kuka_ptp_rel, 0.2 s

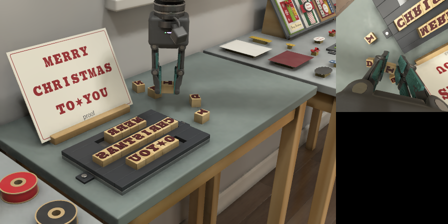R joints 127 6 53 99 -52 -59 94, 677 137 833, 0 0 -100, 43 90 0, 27. Torso joints 453. Camera -105 499 1195, 81 -38 -45, -41 -91 2

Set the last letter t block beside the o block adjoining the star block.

PTP_REL {A1 -1.38, A2 1.29, A3 3.05, A4 2.09, A5 -3.17, A6 -1.86, A7 -14.12}
GRIP(0.0)
SET_torso({t1 0.9})
